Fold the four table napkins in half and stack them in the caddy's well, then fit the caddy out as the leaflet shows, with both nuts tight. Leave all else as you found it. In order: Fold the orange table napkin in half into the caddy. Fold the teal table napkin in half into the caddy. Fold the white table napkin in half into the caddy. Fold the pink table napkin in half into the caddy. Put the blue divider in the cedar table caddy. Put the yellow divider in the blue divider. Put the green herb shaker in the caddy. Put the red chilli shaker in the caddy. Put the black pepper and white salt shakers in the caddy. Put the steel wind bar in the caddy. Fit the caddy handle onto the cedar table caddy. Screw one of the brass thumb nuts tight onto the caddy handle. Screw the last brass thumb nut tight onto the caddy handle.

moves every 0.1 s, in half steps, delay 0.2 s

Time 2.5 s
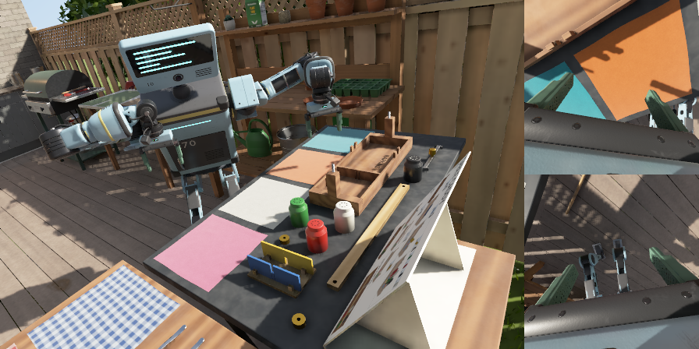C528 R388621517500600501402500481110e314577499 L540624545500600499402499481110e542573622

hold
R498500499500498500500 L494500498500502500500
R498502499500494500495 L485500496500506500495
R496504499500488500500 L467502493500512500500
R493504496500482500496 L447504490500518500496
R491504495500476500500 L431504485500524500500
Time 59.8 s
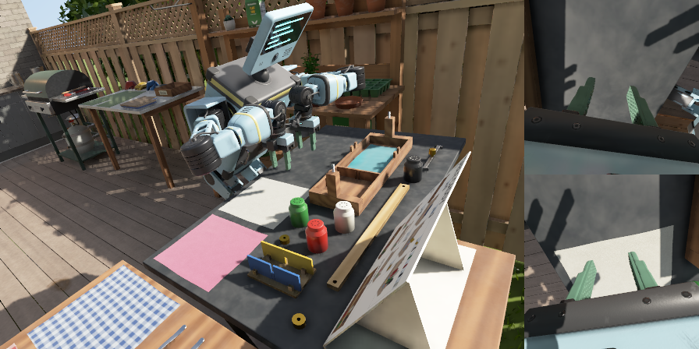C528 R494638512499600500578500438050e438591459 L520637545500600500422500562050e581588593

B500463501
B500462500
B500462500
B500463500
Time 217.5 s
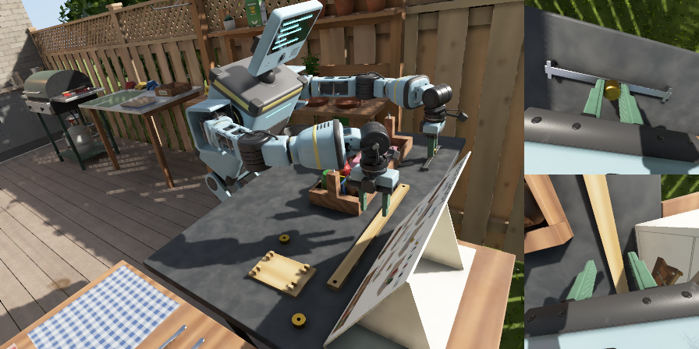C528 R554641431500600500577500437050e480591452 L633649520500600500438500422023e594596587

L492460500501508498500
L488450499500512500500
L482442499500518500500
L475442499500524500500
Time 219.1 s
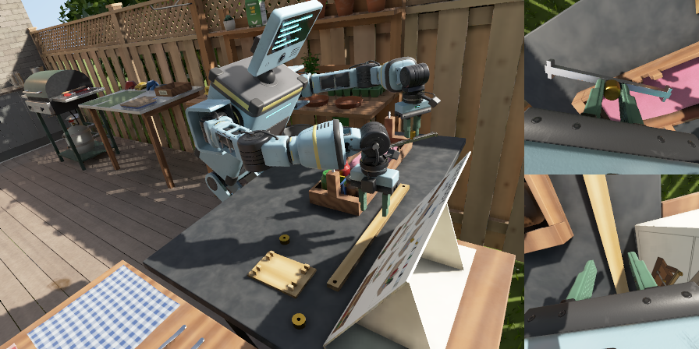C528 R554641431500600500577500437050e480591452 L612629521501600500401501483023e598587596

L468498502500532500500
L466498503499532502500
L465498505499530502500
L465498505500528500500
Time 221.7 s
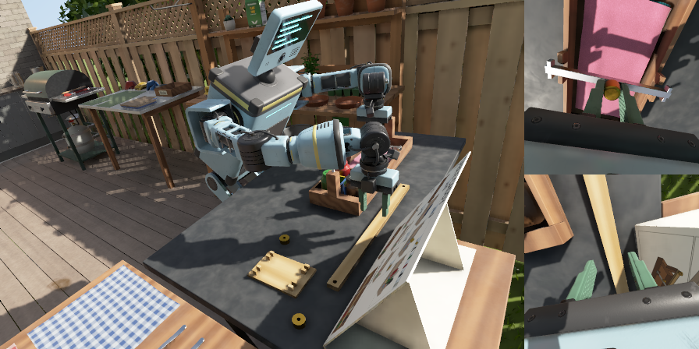C528 R554641431500600500577500437050e480591453 L583632528500600500422500562023e600590603

L500508500
L500506500
L500508500
L500508500
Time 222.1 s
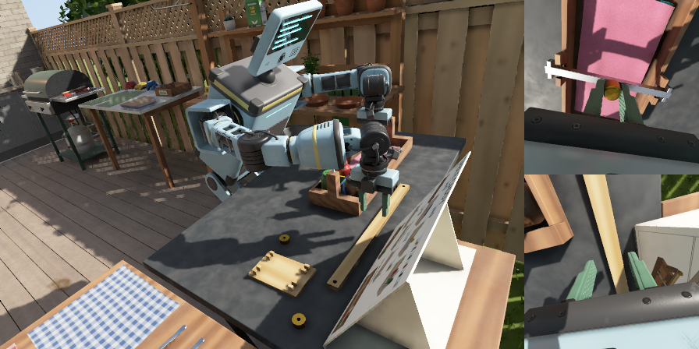C528 R554641431500600500577500437050e480591453 L583634528500600500422500562023e600591603

L499508502
L499506502
L500506500
L500508500
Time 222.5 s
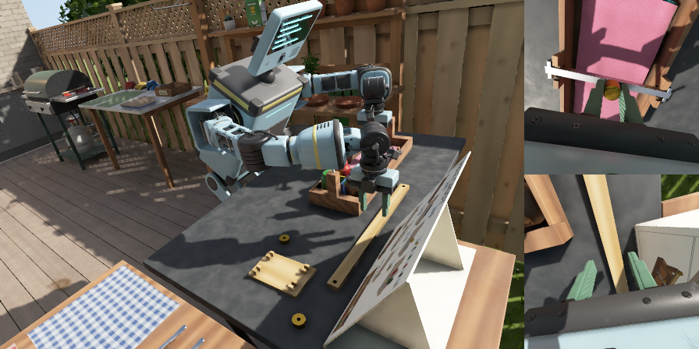C528 R554641431500600500577500437050e480591453 L583636528500600500422500563023e600592603

L500508500
L500498500
hold
hold
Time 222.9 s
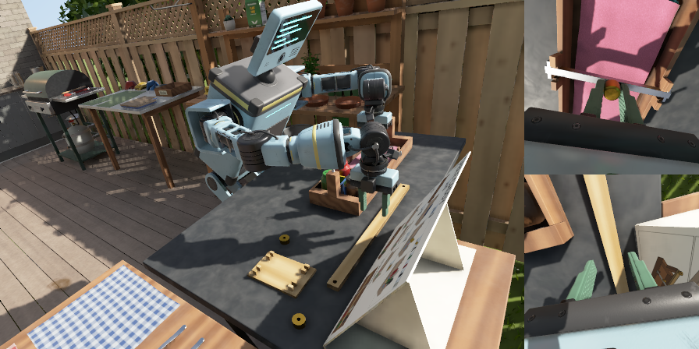C528 R554641431500600500577500437050e480591453 L583637528500600500422501562023e600593603

hold
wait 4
L500502500500500500521
hold
hold
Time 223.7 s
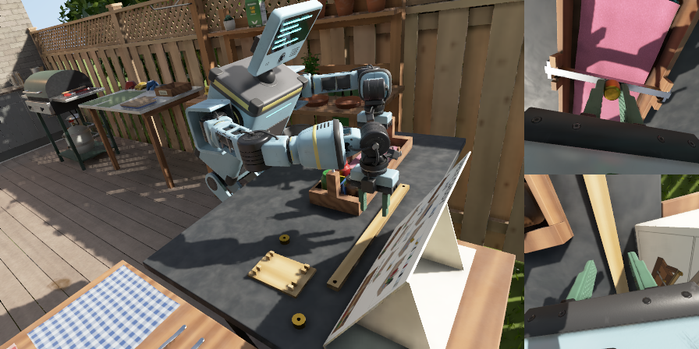C528 R554641431500600500577500437050e480591453 L583637528500600500422501562023e600593603

hold
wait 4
L500496500
R500502500 L500492500
R500504500 L500486500
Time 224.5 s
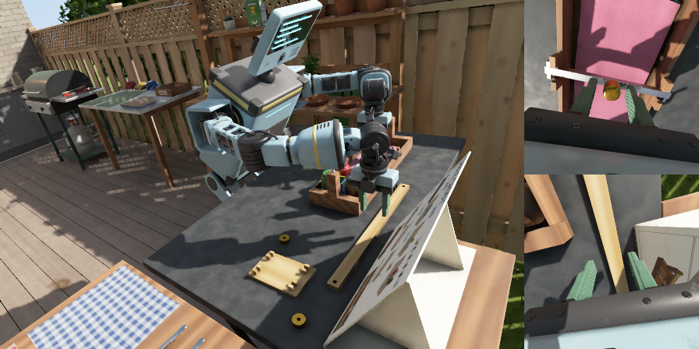C528 R554641431500600500577500437050e480591453 L583638528500600500422501562044e600593603

R500504500 L498482499
R500506500 L500476500
R500506500 L500472500
R500508500 L498470506499496502500
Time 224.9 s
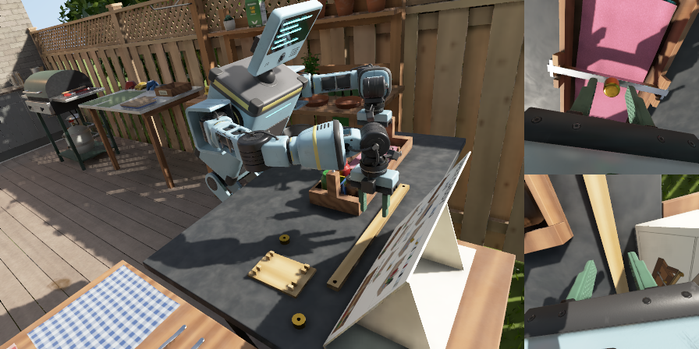C528 R554642431500600500577500437050e480591452 L583634528500600500422501562044e600591603

R500508500 L494470513497492503500
R500512500 L490470528495486503500
R500512500 L487468542493480504500
R500514500 L481466553492474506500
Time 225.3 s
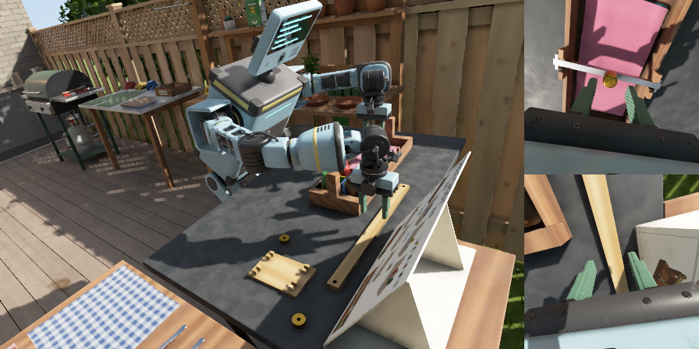C528 R554644431500600500577500437050e480592452 L582628530499600498419500559044e601589606

R500514500 L480464557490470506500
R500514500 L484468560490470506500e505484574
R500514500 L490472561488470505500e501486579
R502514501 L498480562488470505500
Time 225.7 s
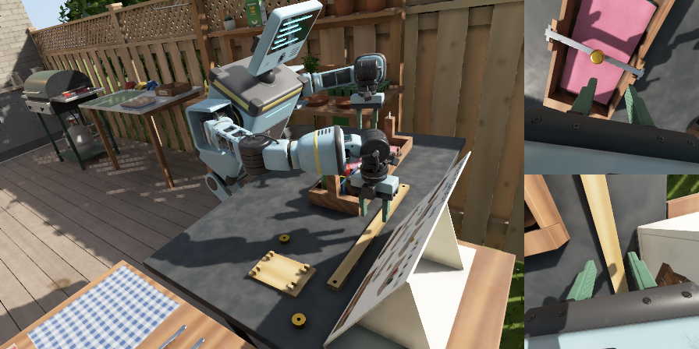C528 R554647431500600500577500437050e480593452 L579621542497600491409501542044e603587620

R500514500 L508486562489472503503
R500510500 L516492562487474501500
R500510500 L523496562487474501500
R500510500 L524498563487472501500
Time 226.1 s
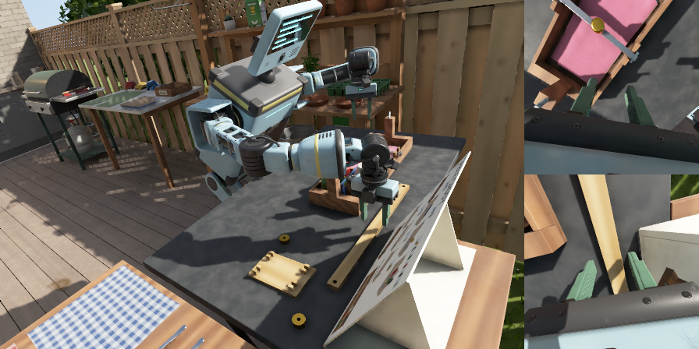C528 R555650431500600500577500437050e480595452 L579617555497598481402502522047e602587639

R500510500 L524498563487474501500
R500510500 L524498565487474501500
R500510500 L524496563487474501503
R500512500 L524496563487472501500
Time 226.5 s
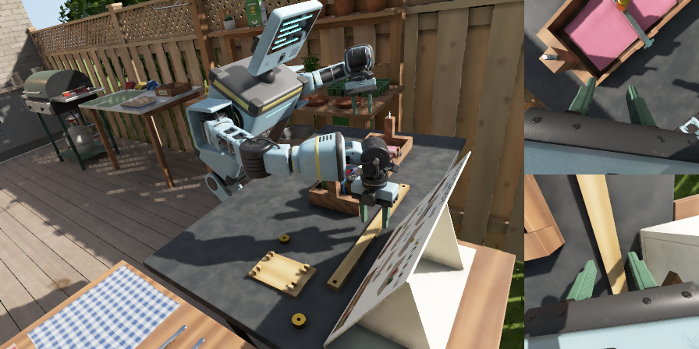C528 R554652431500600500577500437050e480596452 L584616568502596471400502502047e595589659

R500512500 L523496562487474501500
R500510500 L522498558487476501500
R500506500 L520498549490480499500
R501504498 L513498535494486500500
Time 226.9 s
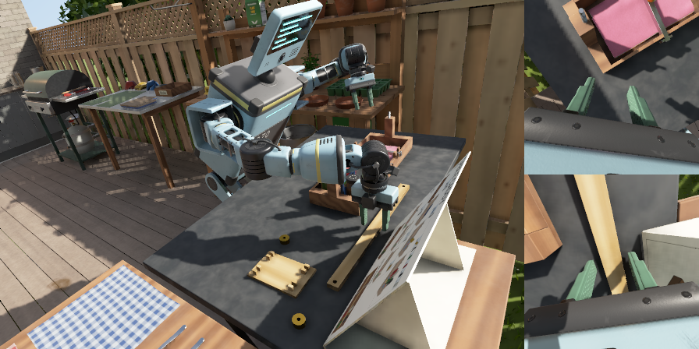C528 R555654431500600500577500437050e480597453 L589616582508592463402501482050e584590678

R501504498 L509498521496490499500
hold
L501500502
hold
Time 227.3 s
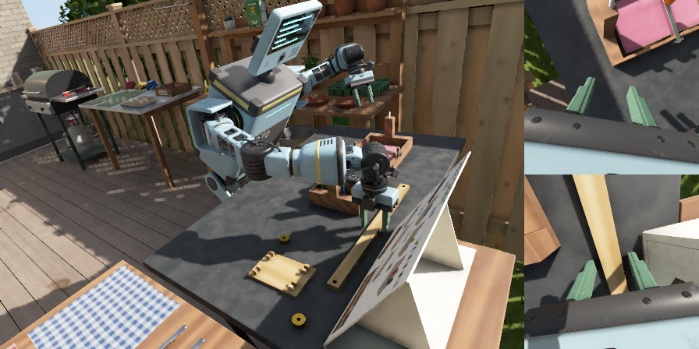C528 R555655431500600500577500437050e481598453 L592615588512590459404500472050e578590684

hold
R500500500500500500460
R500500500500500500460
R500500500500500500460
R500500500500500500466
hold
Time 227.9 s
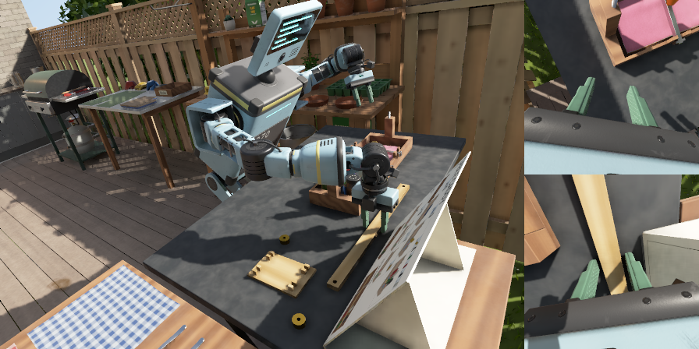C528 R555655431500600500577500437030e481598453 L592615588512590459404500472050e578590684

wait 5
R500498500
R500494500
R500486500
R499478502
R501472502
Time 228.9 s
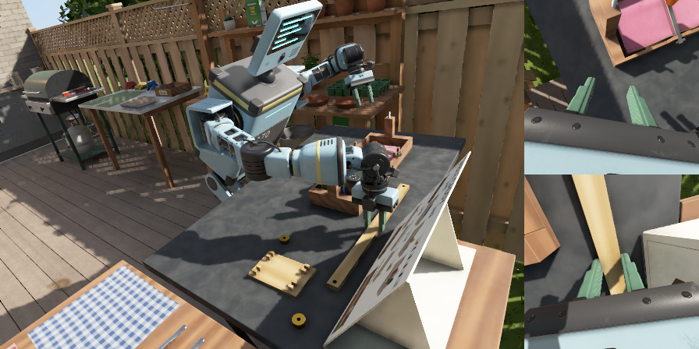C528 R555655431500600500577500437029e481598453 L592615588512590459404500472050e578590684

R505464505
R509456513
R512450518e507470506
R515444523
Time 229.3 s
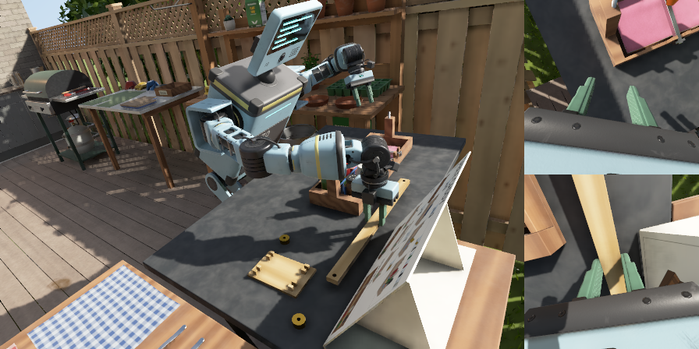C528 R555648432500600500577500437029e481594453 L592615588512590459404500472050e578590684

R516440525500498500500
R517440528
R517438528
R518442532
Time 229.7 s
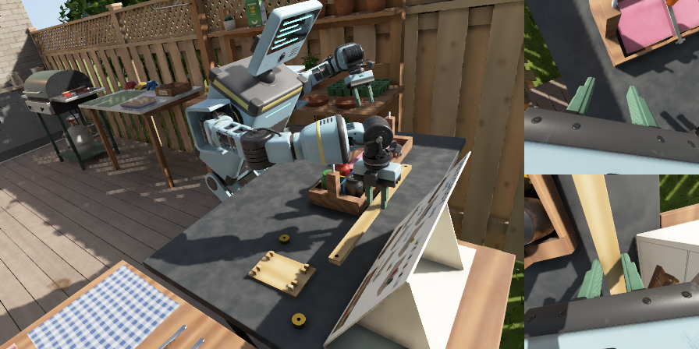C528 R558638436500600500578500437029e483589454 L592615588512590459404500472050e578590684

R519446536
R521456545
R523460554
R524466565e521478520
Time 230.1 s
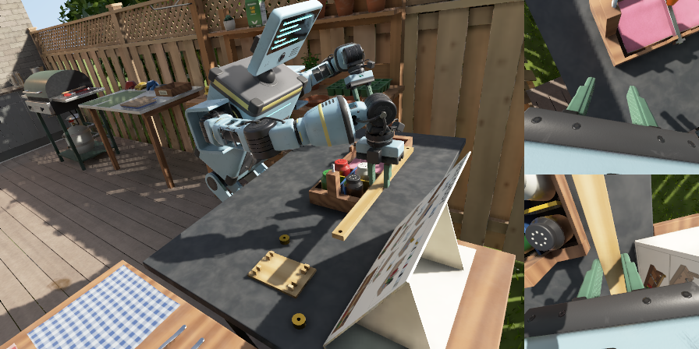C528 R563624444500600500578500437029e488582458 L592615588512590459404500472050e578590684

R523470568e521476520
R522472570500498500500
R523474568
R522472570
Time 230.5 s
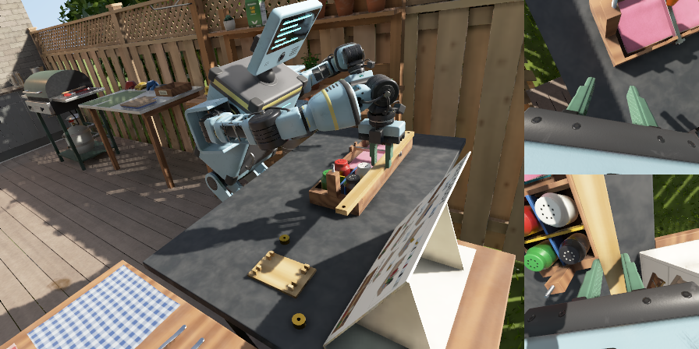C528 R567618456500600500578500437029e492579461 L592615588512590459404500472050e578590684

R518478571
R512484572
R505490574
R500496575e509494511
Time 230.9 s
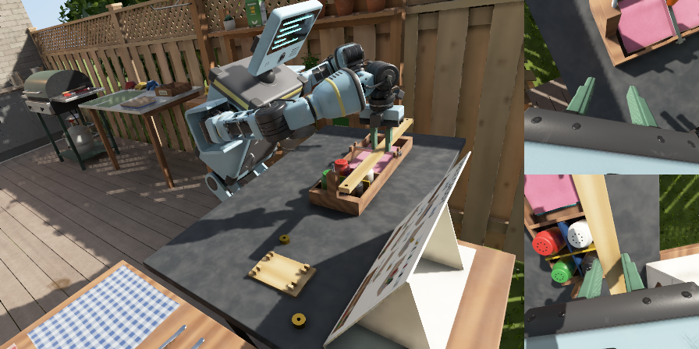C528 R572612472500600500578500438029e497576467 L592615588512590459404500472050e578590684

R497498574e506492510
R495500573
R495500573
R496498576
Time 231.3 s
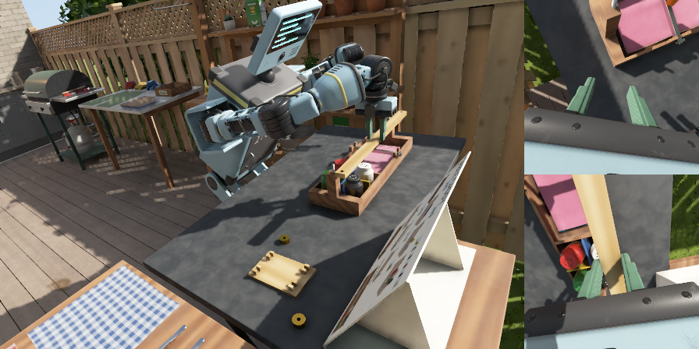C528 R572611487500600500578500438029e499575469 L592615588512590459404500472050e578590684

R497500574
R496502567
R497504557
R497508541
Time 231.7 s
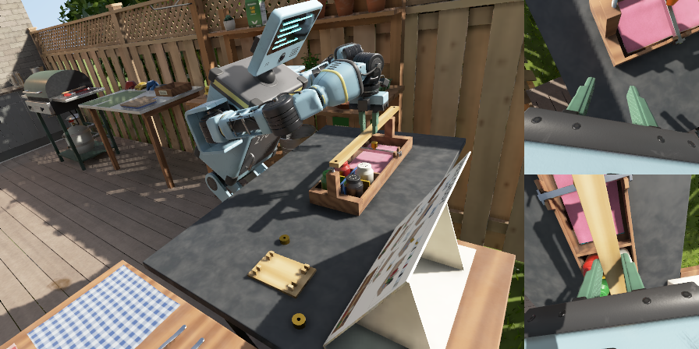C528 R571612504500600500578500438029e503575474 L592615588512590459404500472050e578590684

R499512525
R501514511e503502503
R501512504e498496499
R500508500e499502498 L500500500
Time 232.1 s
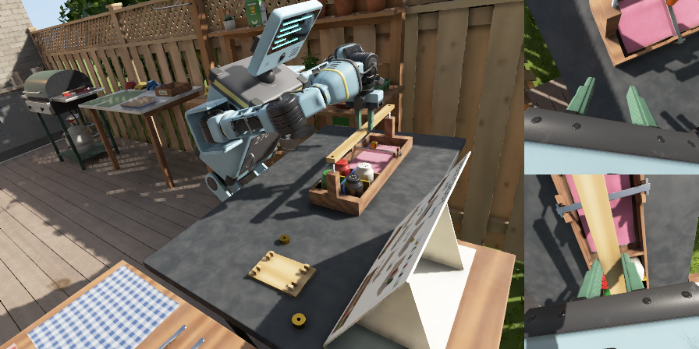C528 R571613512500600500578500438029e505576475 L592615588512590459404500472050e578590684

Re499504498
R501502498
hold
R500500500
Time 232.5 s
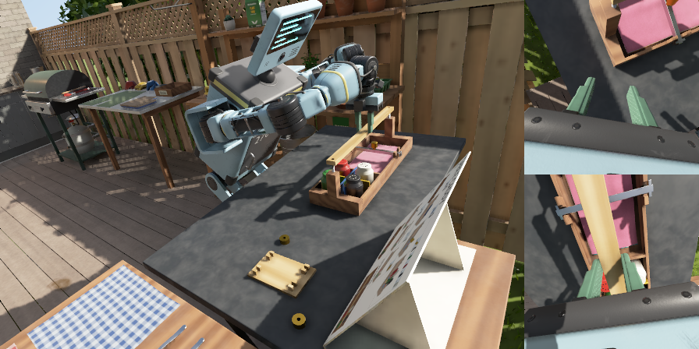C528 R571615512500600500578500438029e505576475 L592615588512590459404500472050e578590684

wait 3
R499500502
R499502502
R499504502
R500504500
R500504500
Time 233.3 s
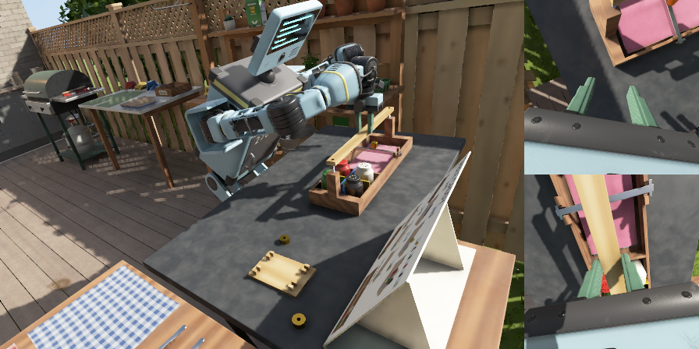C528 R571616512500600500578500438029e505576475 L592615588512590459404500472050e578590684

R500504500
R500504500
R500504500
R500504500
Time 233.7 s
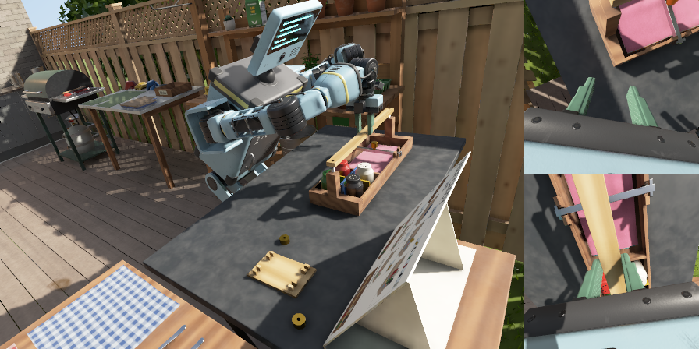C528 R571617513500600500578500438029e505577475 L592615588512590459404500472050e578590684

R500504500
hold
R500502500
hold
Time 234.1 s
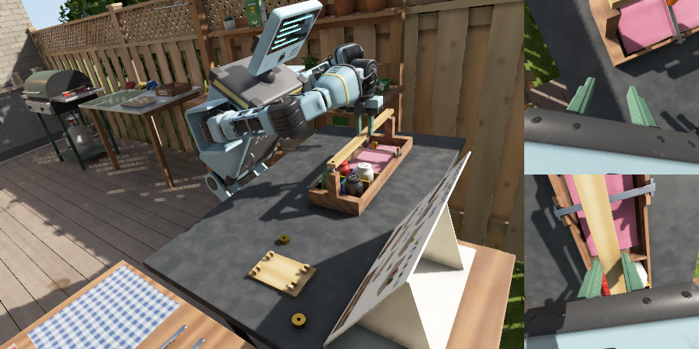C528 R571618513500600500578500438029e505578475 L592615588512590459404500472050e578590684

hold
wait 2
R498500499
R500504500
R500506500
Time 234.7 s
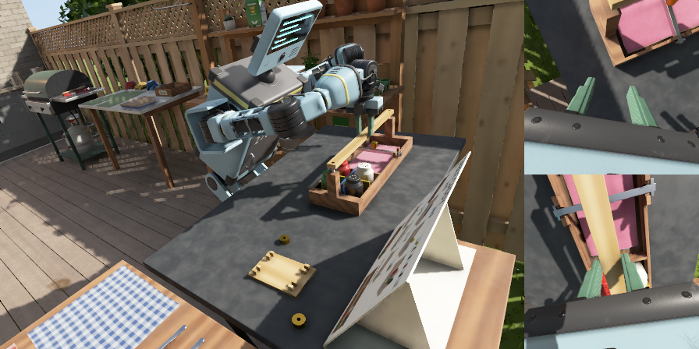C528 R571618512500600500578500438029e505578475 L592615588512590459404500472050e578590684

R500508500
R500508500
R500508500
R500508500
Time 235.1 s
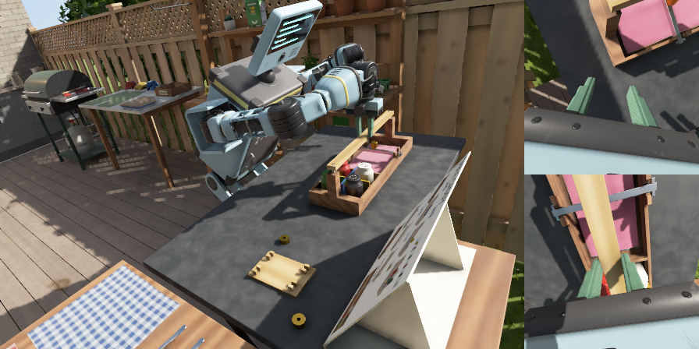C528 R571620512500600500578500438029e505579474 L592615588512590459404500472050e578590684

R500508500
R500508500
R500508500
R500508500
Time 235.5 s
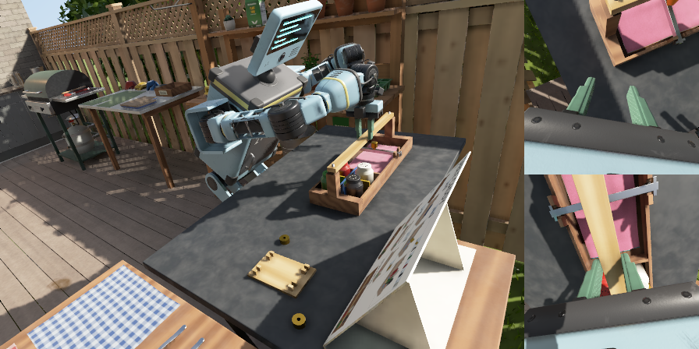C528 R571622512500600500578500438029e505580474 L592615588512590459404500472050e578590684

R500508500
R500508500
R500500500
hold
hold
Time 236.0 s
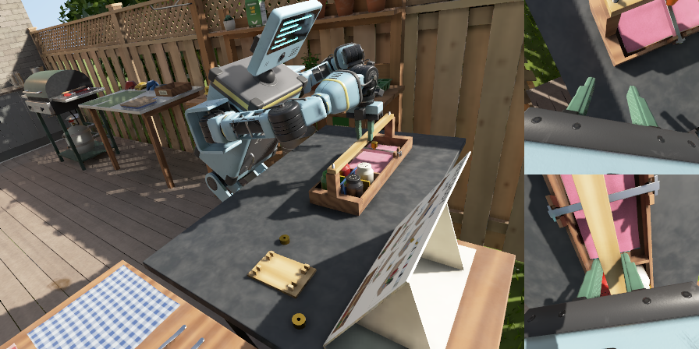C528 R571623512500600500578500438029e505580474 L592615588512590459404500472050e578590684

hold
hold
hold
R500500500500500500517
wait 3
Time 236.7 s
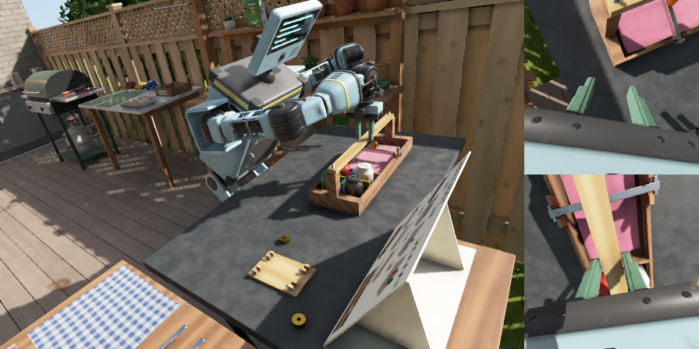C528 R571623512500600500578500438046e505580474 L592615588512590459404500472050e578590684

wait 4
R500496500 L501500498
R500490500 L499500496502500501500
R500480500 L498500491504502501500
R500474500498502499500 L498498485506502502500
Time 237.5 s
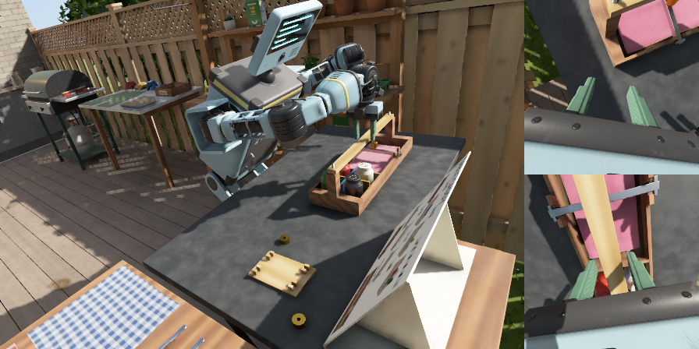C528 R571622512500600500578500438046e505580474 L592615588512591460404500472050e578590683

R500470494498504501500 L498498479506502502500
R502472486499508502500 L493498471508502502500
R503480474500516500500 L486498461508502502500
R503490459500522500500 L480498451508504502500
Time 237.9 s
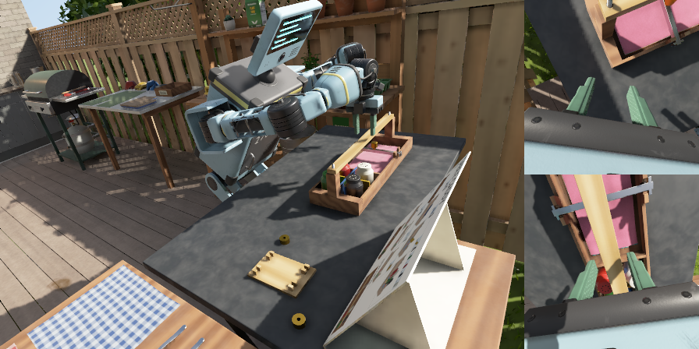C528 R571617512500600499577500436046e505578475 L592615585511592463404500473050e582590679

R503496449500528500500 L476498442510504503500
R505502443500530500500 L475498439510504503500
R506504441500532500500 L472498436510504503500
R506504441500532500500 L471498438510504503500e534484412
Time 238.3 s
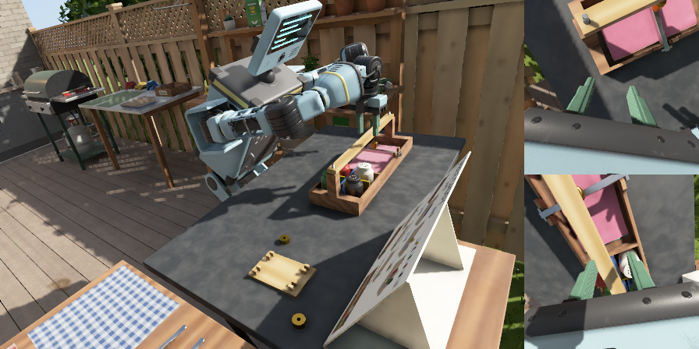C528 R572615501499600500562500422046e502577472 L586614572508595470403500476050e595590660

R504504441500534500500 L472496436508504502500
R504504441500534500500 L474496437508504502500
R503506443500532500500 L473498439508504502500
R501508444501532498500 L473498441508504502500
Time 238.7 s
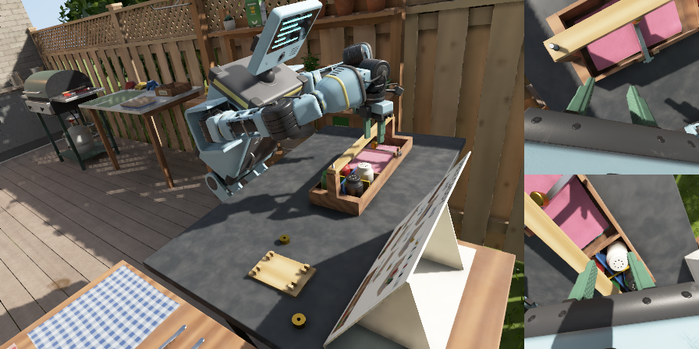C528 R573616488499600500541500409046e500577469 L580614559505597476402500479050e601587641

R494512445499532498500e482502481 L473498441508502502500
R490514445498532499500e482500483 L475498441508502502500
R486518446500532500500e481506480 L474500443506504500500e495486426
R483522448500532500500e477510477 L473500445506504500500
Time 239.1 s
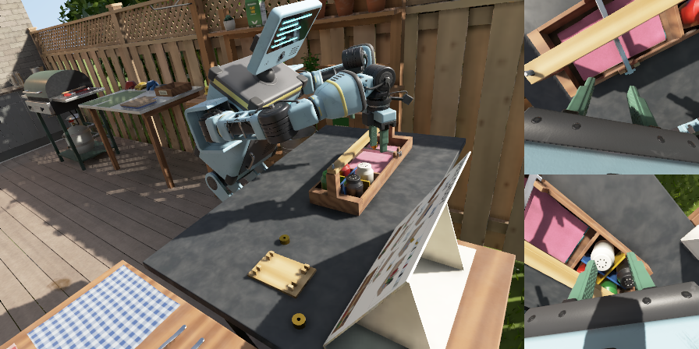C528 R572618476500600500518500402046e497578466 L574613546503598482402500481050e603585623

R483518448500532500500 L474496443506502502500
R483524448500532500500 L473502445508502502500
R483522448500532500500 L475500446506504502500
R481522447500532500503 L475500446506504502500
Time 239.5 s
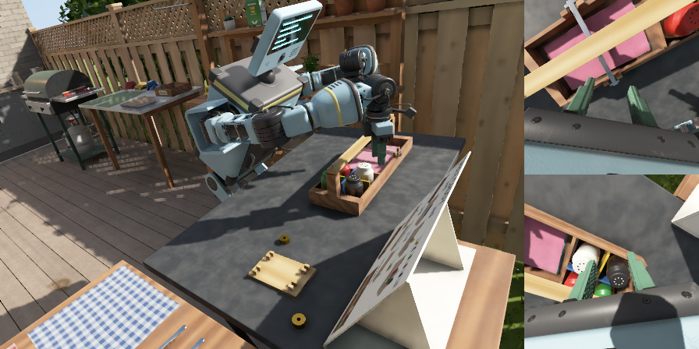C528 R568623465499600500494500400046e492580462 L569613534502599487401500483050e601582607

R483522448500532500500 L475500446506502502500
R483522448500532500500 L474498443506502500500
R483520448500530500500 L473498445506504500500
R483522448500532500500 L473498445506504502500e469462448
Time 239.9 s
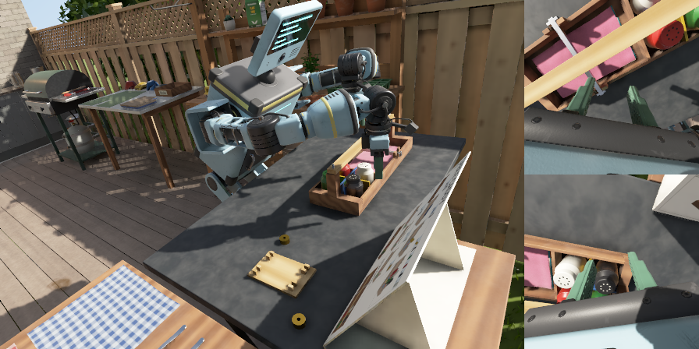C528 R564627454499600500471500404049e488583458 L563613522501600492401500485050e596581593

R483522448500532500500 L475500446506502502500e466462449
R483520448500532500500 L477498446504502499500e465478447
R484520452500528500500 L478500451506502502500
R486518461498524499500 L480498457504502501500
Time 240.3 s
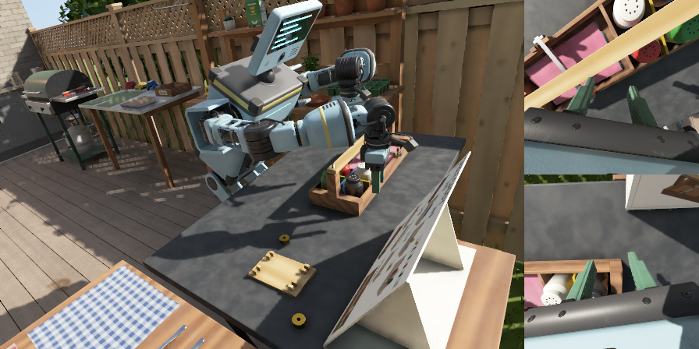C528 R561632442499600501449500414049e485585456 L557613511501600497401500487050e589575581

R491512473498518499500 L486500469502502501500
R494506484500510500500 L492500483
R498502491 L498500493
L499500498500500500500
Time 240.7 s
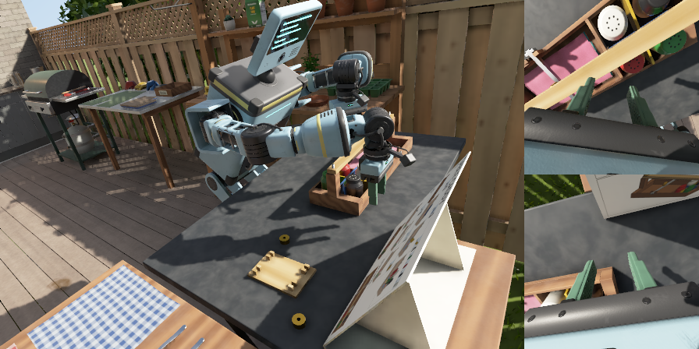C528 R558635436500600500438500422049e484587455 L554613504500600500401500489050e584575574

hold
hold
hold
B500498500
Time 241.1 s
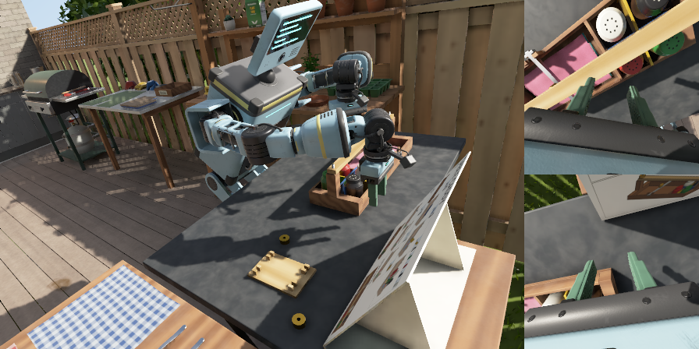C528 R558635435499600500437500422049e484587455 L554613503500600500401500489050e583575573

B500495500
R500500500 B500492500
B499489500
B499485500
B499482500
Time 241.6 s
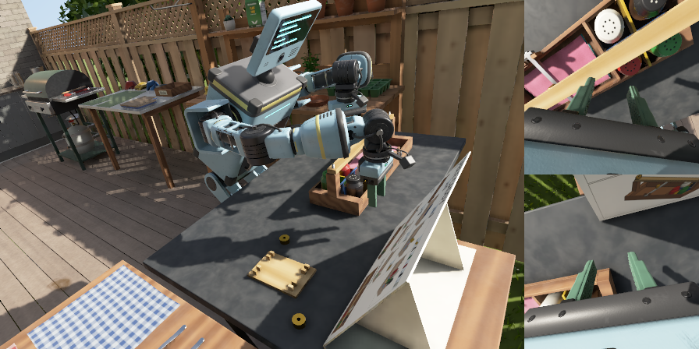C528 R557635434499600500438500422049e482587452 L552613502500600500401500489050e581575571

B499479500
B499476500
B498473500
B498470500
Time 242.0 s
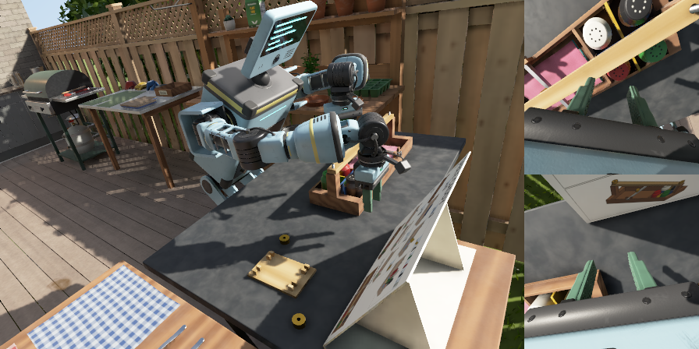C528 R552635429499600500438500422049e478587448 L548613497500600500401500489050e577575567

B498468500
B498467500
B498465501
B498464501
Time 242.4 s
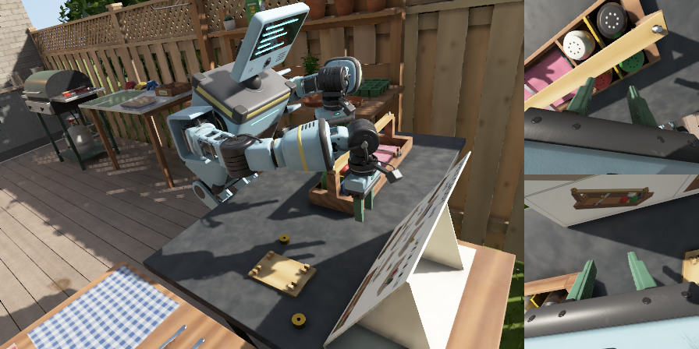C528 R542635418500600500438500422049e467587436 L538613486500600500401500489050e566575555

B498462500
B498461500
B498460500
B498461500
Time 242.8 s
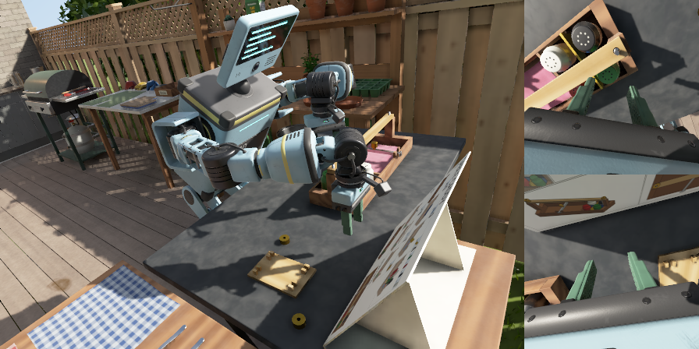C528 R532635407499600500438500422049e456587424 L528613474500600500401500489050e555575543

B498461500
B498461500
B498461500
B498462500
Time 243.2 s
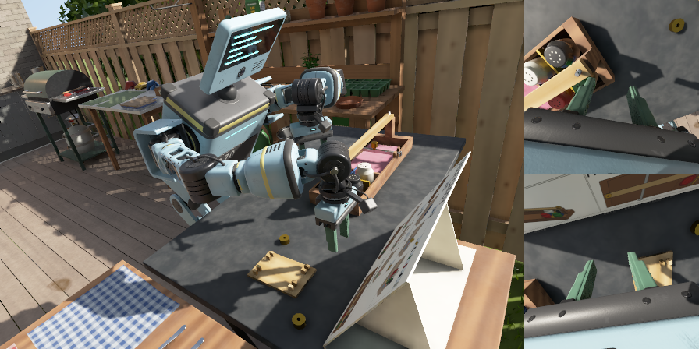C528 R521635394499600500438500422049e445587411 L517613462500600500401500488050e544575530

B498463500
B498465500
B498467500
B498469500
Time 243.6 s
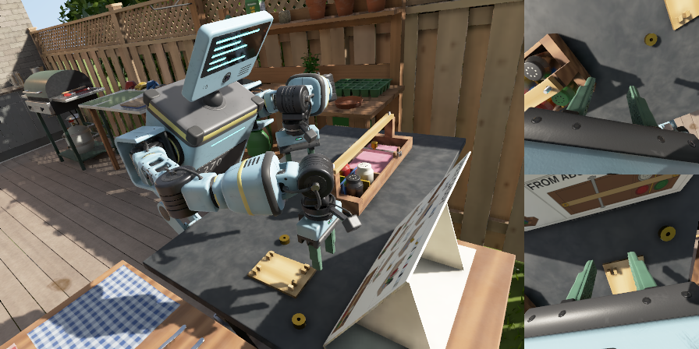C528 R510635382500600500438500422049e434587399 L506613449500600500401500488050e534575518

B498471501
B499473501
B499476500
B499479500
